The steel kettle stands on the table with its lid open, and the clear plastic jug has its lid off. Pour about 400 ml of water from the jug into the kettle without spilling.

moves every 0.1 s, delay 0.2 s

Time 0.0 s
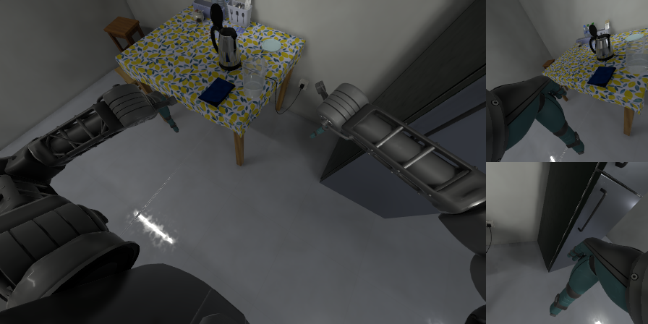C567 R570616325493599516598504520096t515488623i521606624m504606625r487607622e589559231 L432617341511599512542506409096t515512623i521394624m504394625r487393622e358595274 E534567

hold
B501500502
B503500507
B506500514
B510500521
B514500528
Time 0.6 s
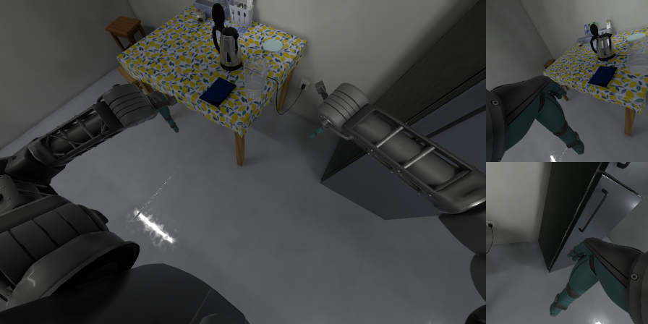C567 R570616325493599516598504520096t515488623i521606624m504606625r487607622e589559231 L432617341511599512542506409096t515512623i521394624m504394625r487393622e358595274 E534567

B518500535
B521499541
B524498547
B528497553
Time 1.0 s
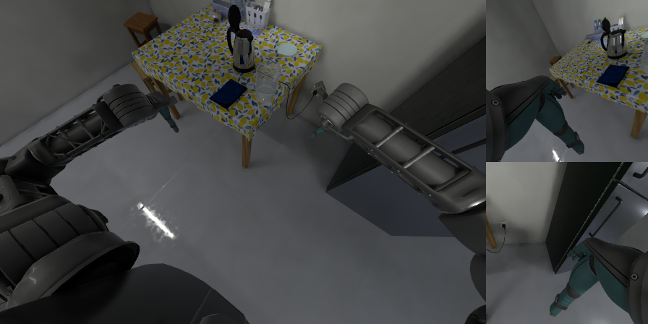C567 R570616325493599516598504520096t515488623i521606624m504606625r487607622e589559231 L432617341512599512542506409096t515512623i521394624m504394625r487393622e358595274 E534567

B532496559
B535494564
B538491568
B541488572
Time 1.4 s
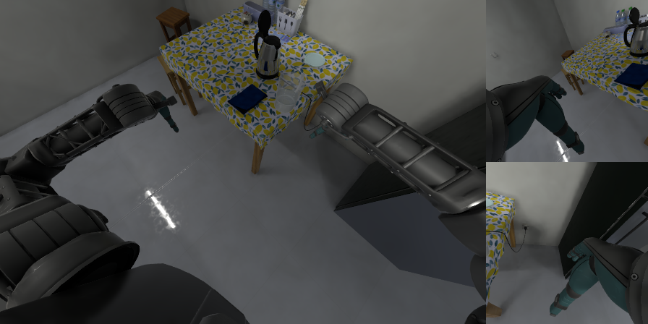C567 R570616325493599515598504520096t515488623i521606624m504606625r487607622e589559227 L432617341512599512542506409096t515512623i521394624m504394625r487393622e359595275 E534567

B544486576
B546482579
B547478582
B547475584
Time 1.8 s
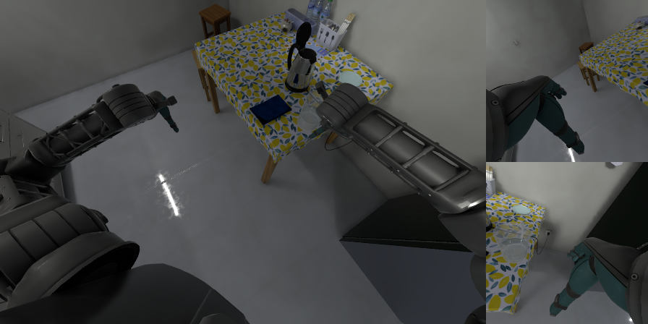C567 R570616325493599515598504520096t515488623i521606624m504606625r487607622e588559226 L432617341512599512542506409096t515512623i521394624m504394625r487393622e358595276 E534567

B546471585
B545468586
B544465586
B541462586
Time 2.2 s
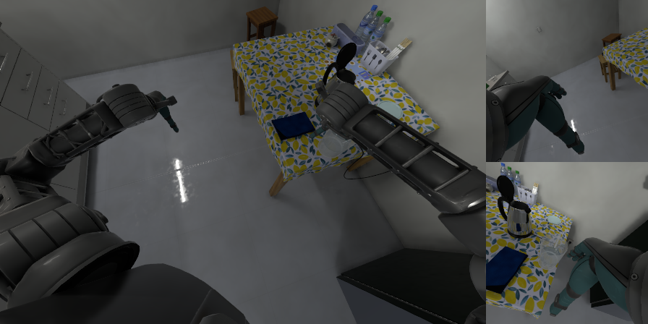C567 R570616325493599515598504520096t515488623i521606624m504606625r487607622e589559231 L432617341512599512542506409096t515512623i521394624m504394625r487393622e358595274 E534567

B537460585
B534459583
B530459581
B526459579
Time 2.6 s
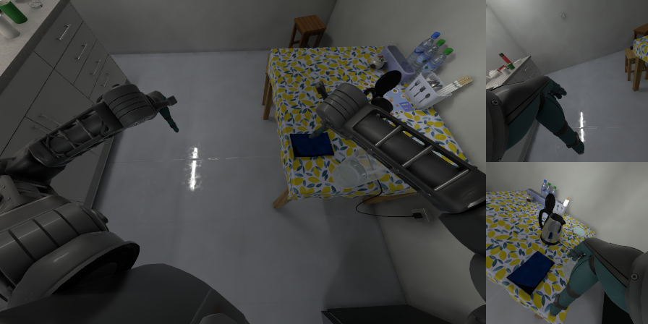C567 R570616325493599515598504520096t515488623i521606624m504606625r487607622e589559231 L432617341512599512542506409096t515512623i521394624m504394625r487393622e358595274 E534567

B522460576
B519462572
B515465567
B511467562
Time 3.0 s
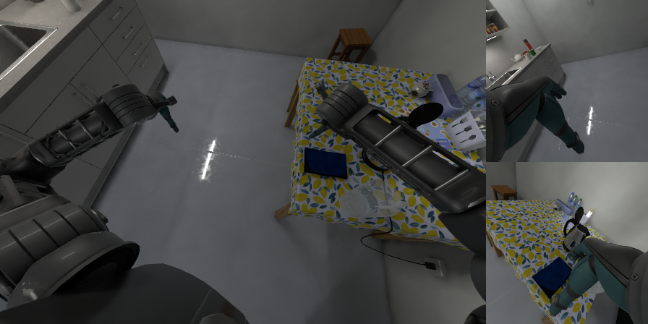C567 R570616325493599515598504520096t515488623i521606624m504606625r487607622e588559228 L432617341512599512542506409096t515512623i521394624m504394625r487393622e358595277 E534567

B509470558
B507473552
B505477546
B503480540
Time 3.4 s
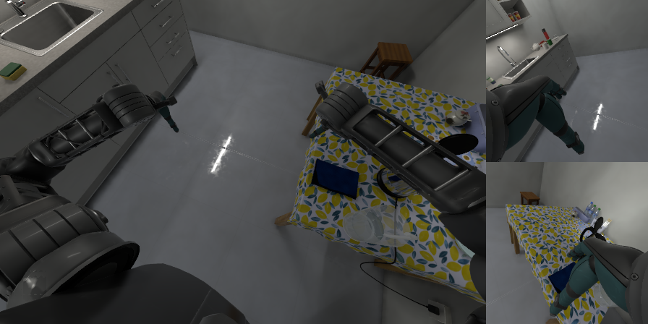C567 R570617325493599515598504520096t515488623i521606624m504606625r487607622e588559229 L432617341512599512542506409096t515512623i521394624m504394625r487393622e358595277 E534567

B502483534
B502487527
B501491520
B500494513
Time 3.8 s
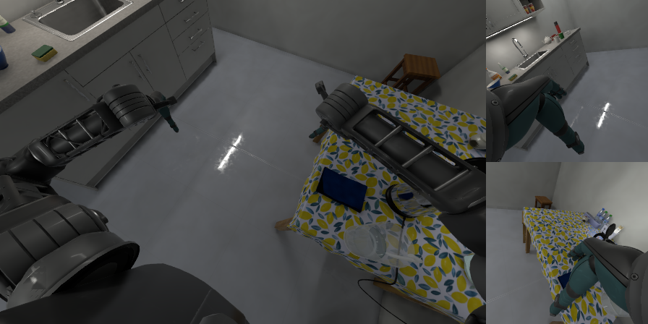C567 R570617325493599515598504520096t515488623i521606624m504606625r487607622e589559230 L432617341512599512542506409096t515512623i521394624m504394625r487393622e358595275 E534567

B500497506
hold
hold
hold
